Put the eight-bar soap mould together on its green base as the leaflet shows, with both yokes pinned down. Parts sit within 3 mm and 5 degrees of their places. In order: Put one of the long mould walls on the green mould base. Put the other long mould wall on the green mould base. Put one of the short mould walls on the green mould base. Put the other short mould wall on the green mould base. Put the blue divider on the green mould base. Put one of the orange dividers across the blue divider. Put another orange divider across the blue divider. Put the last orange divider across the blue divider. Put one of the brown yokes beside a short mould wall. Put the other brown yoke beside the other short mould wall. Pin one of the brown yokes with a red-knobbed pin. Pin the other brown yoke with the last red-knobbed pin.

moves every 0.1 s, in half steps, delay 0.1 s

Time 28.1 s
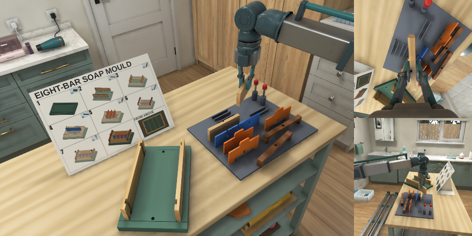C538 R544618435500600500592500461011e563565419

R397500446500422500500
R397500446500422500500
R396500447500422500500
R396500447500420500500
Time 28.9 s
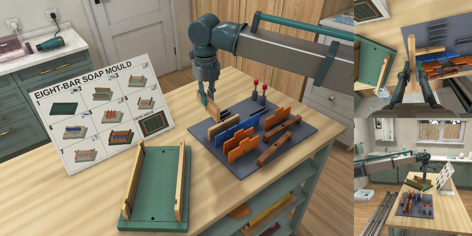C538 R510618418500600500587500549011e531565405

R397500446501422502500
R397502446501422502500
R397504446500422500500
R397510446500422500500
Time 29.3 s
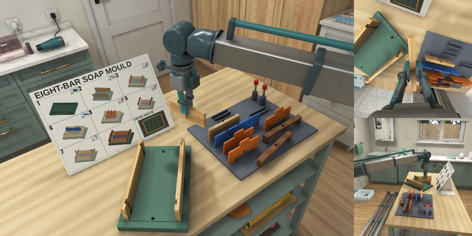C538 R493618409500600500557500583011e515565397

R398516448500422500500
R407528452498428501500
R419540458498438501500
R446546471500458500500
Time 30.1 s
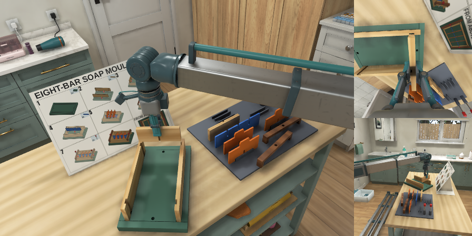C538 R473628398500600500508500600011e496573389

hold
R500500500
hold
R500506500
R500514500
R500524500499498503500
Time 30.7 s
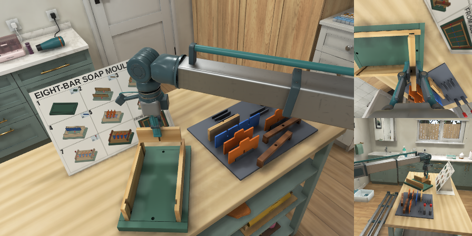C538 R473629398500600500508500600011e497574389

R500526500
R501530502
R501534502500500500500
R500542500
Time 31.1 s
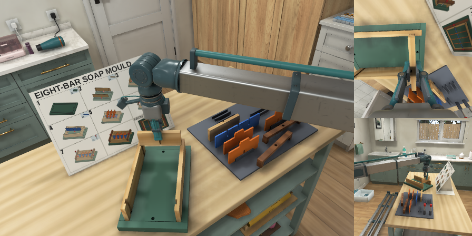C538 R473633398499600500507500600011e497579389

R500548500
R500546500
R500542500
R500536500
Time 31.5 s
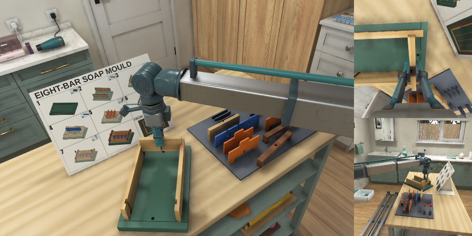C538 R473641398499600500508500600011e497585389

R500530500
R500518500
R500508500
hold
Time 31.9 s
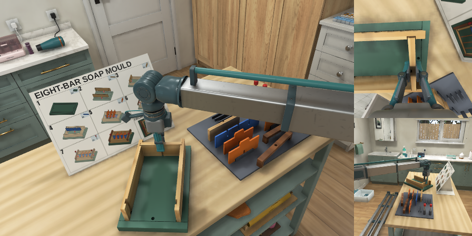C538 R473646398499600500508500600011e497589389

R500502500
hold
hold
R500502500500500500512
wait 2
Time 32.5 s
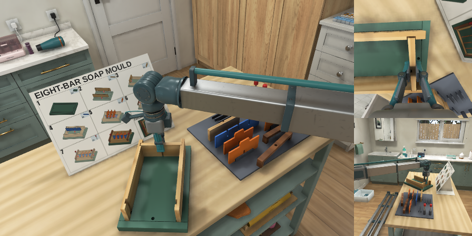C538 R473646398500600500508500600015e497589389

hold
hold
hold
R500474500
R505446502
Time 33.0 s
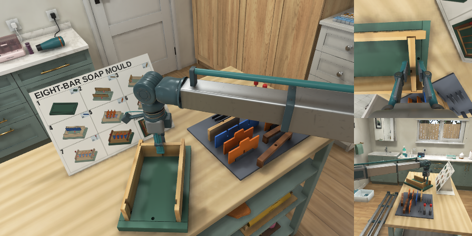C538 R473646398499600500508500600023e497589389

R523416511501492502500
R551404522500484500504
R583418537500474500500
R606438548500466500500
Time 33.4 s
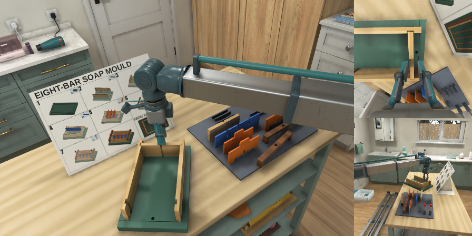C538 R478633401499600500502500600023e503576391

R623466555500460500500
R630480559499458498500
R632494559501458497500
R632500559501456497500
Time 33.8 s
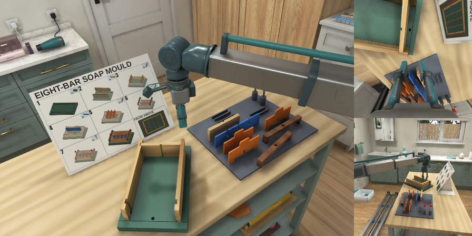C538 R498626410499600500480500598027e523572399

R633508561502456499500
R630514559500458500500
R613530551500464500500
R589544541499472498500
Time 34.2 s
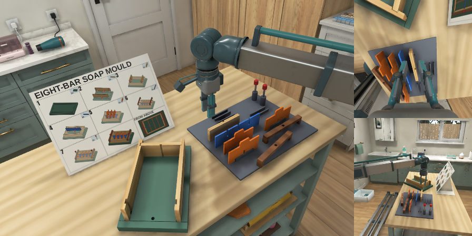C538 R520628420499600500457500590027e543574407

R555552526501482497500
R527552513
R509534505
hold
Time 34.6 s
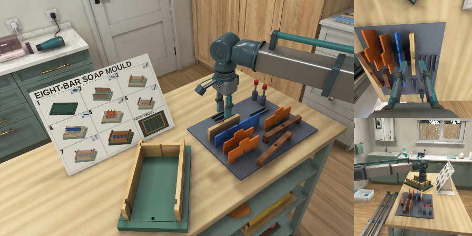C538 R529636424500600500447500585027e550581410

R500506500
hold
hold
hold
R499520498
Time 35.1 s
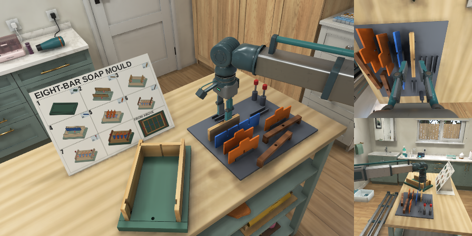C538 R529637424500600500447500585027e549582410

R499542498
R499558498
R500558500
R500546500
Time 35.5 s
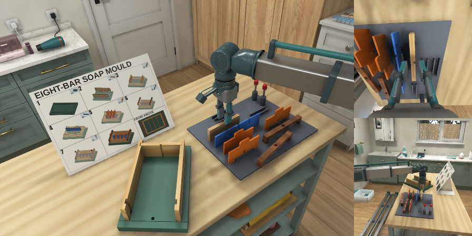C538 R529644424500600500447500585027e549589409

R500530500
R500516500
R500508500
hold
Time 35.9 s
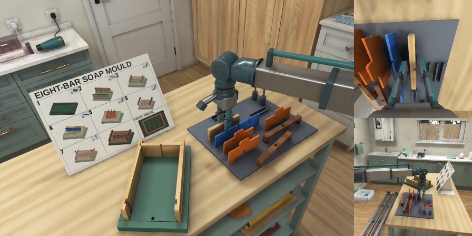C538 R529649424500600500448500585027e549592409

R500502500500500500473
R500500500
hold
hold
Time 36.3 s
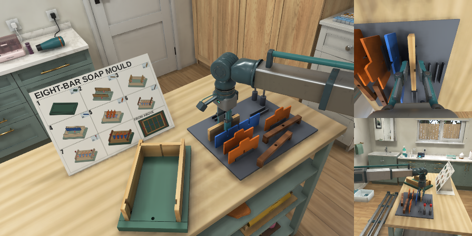C538 R529649424500600500448500585013e549592409

hold
hold
hold
hold
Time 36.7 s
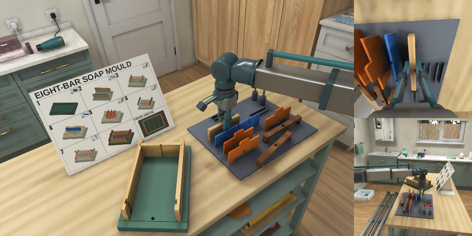C538 R529649424500600500448500585011e549592409

R500474500
R500444500
R500404500
R499378498
R488370486500502500500
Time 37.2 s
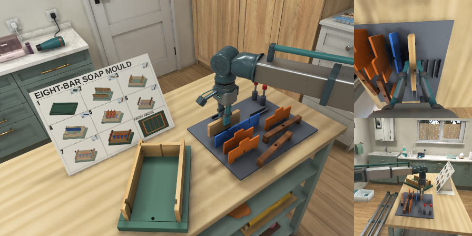C538 R529639424500600500448500585011e549581409

R476378470500506500500
R454410438500514500500
R434444412500520500500
R418472393500526500500
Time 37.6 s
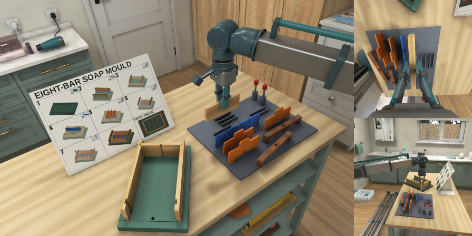C538 R525621418500600500452500588011e544566402

R412486385500526500500
R411492383498528501500
R411496383498526501500
R411498383498528501500
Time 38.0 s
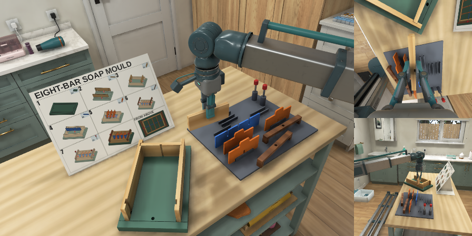C538 R510618399500600500466500594011e530565386

R411500383500526500500
R410500382500528500500
R410500382500526500500
R411500383498528501500
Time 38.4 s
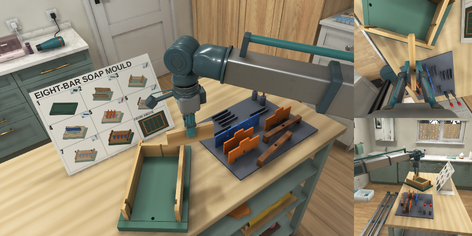C538 R495618379501600500481500598011e516565369

R411504383498526501500
R411508383498526501500
R412516385500526500500
R420528397500524500500
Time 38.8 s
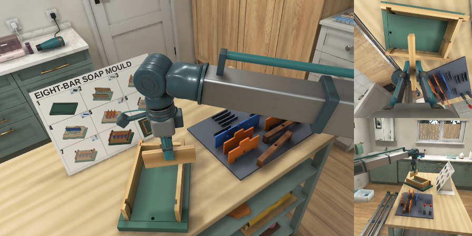C538 R480619360501600500496500600011e502565352

R433538415500520500500
R456546444498514501500
R476546470
R492534488
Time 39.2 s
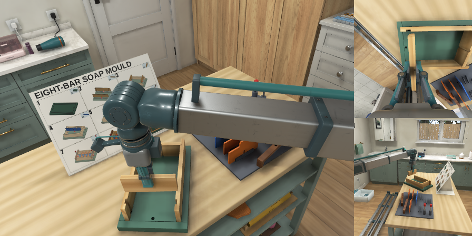C538 R470625346501600500507500600011e494571342

R498518496
hold
hold
hold
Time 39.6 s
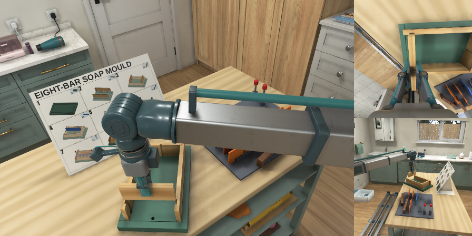C538 R469628346500600499508501600011e494574342

R500510500
R502520499503500501500
R502528499
R502528499
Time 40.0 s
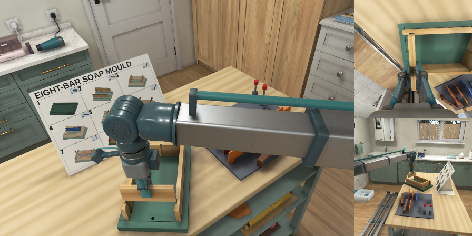C538 R470631346500600500508500600011e494576341

R500532500500500500500
R500538500
R500544500
R500548500
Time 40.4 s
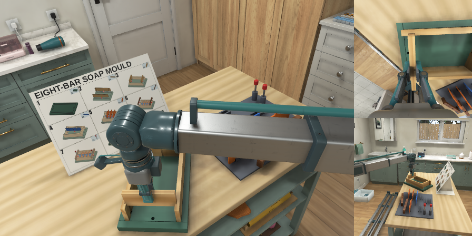C538 R470637345500600500508500600011e494581341

R500544500
R500540500
R500532500
R500524500
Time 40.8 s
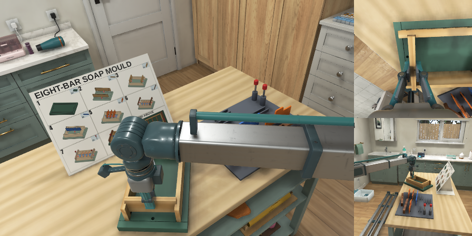C538 R470644345500600500508500600011e494588341

hold
R500506500
hold
hold
R500500500500500500512
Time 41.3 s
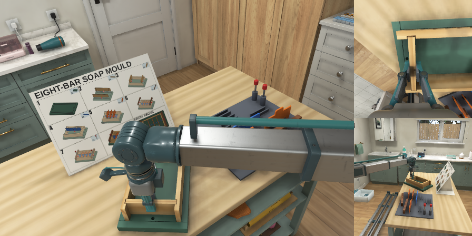C538 R470646345500600500508500600011e494589341

hold
hold
hold
hold
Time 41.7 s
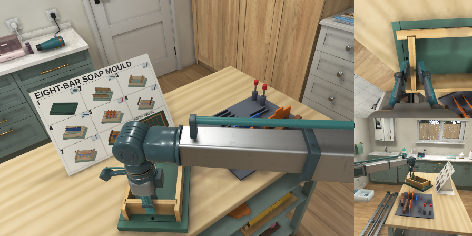C538 R470646345500600500508500600023e494589341

hold
R500476500
R504450503
R517420516500496500500
R535408534500492500496
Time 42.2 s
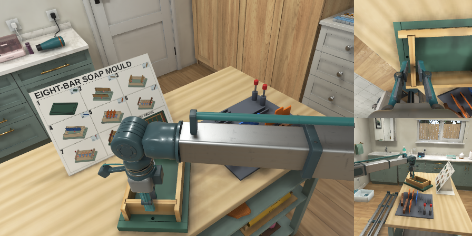C538 R470639346500600500507500600023e495583342

R556418559500486500500
R574438577500482500500
R586462589500478500500
R595478596500476500500
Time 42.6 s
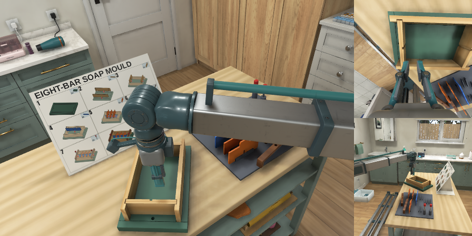C538 R481627357500600500498500600019e505573352

R595490598500476500500
R595496598500476500500
R595498598500476500500
R595498598500476500500
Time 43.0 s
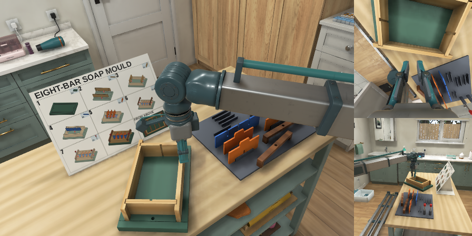C538 R497626374499600500484500599019e521572366

R595500598502474499500
R595500598502474499500
R595500598502476499500
R596500600500476500500
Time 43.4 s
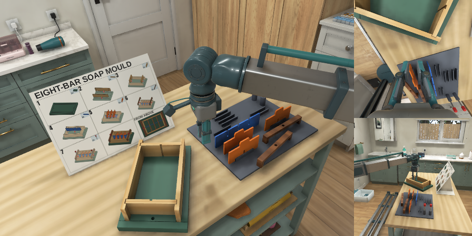C538 R513626390499600500470500595019e536572380

R596502600499476498500
R596504600499476498500
R595510598502476499500
R594516594502478499500
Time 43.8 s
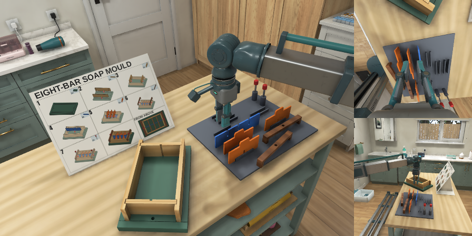C538 R529627407500600500457500590019e550573394

R580532581502480499500
R563544565500484500500
R539552539
R521550519
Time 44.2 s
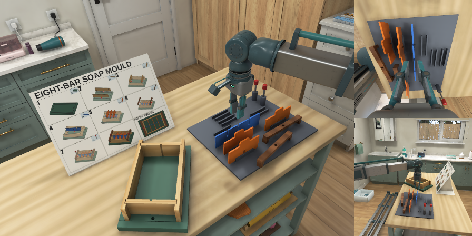C538 R540633419500600500448500585019e561578404

R507534505
hold
hold
hold
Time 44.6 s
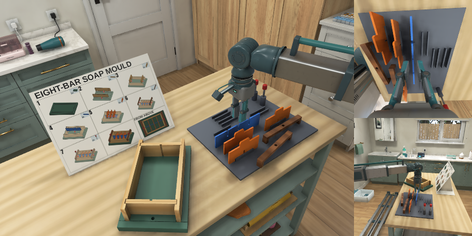C538 R541637419500600500448500585019e561582405

hold
R500520500
R500540500
R500556500
R498554501
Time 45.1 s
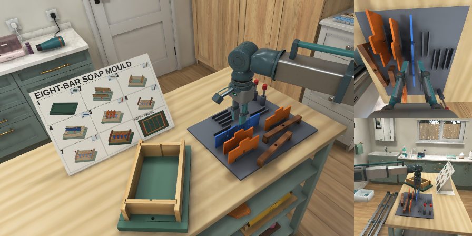C538 R541642419500600500448500585019e561586404

R500544500
R500530500
R500516500
hold
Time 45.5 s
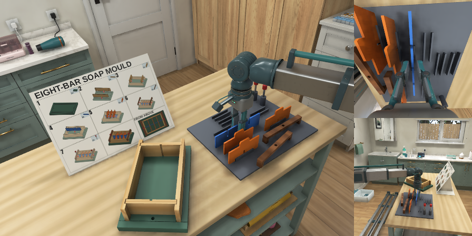C538 R541648419500600500448500585019e561591404

hold
R500500500500500500481
hold
hold
hold
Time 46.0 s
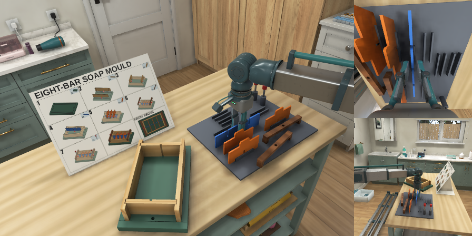C538 R541649419500600500448500585013e561592404

hold
hold
hold
hold
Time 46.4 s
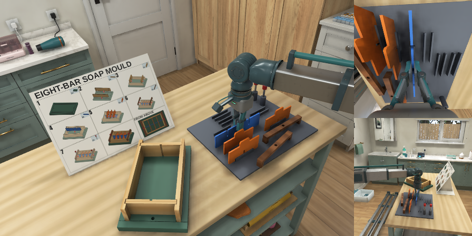C538 R541649419500600500448500585004e561592404

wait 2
R500474500
R500446500
R500406500
R497382499500498500500
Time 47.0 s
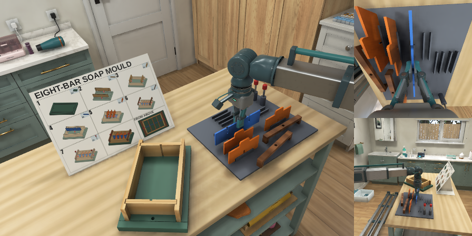C538 R541641419500600500448500585004e561585404

R487372491500494500500
R472378480500488500500
R442408460499478498500
R413440441499466498500
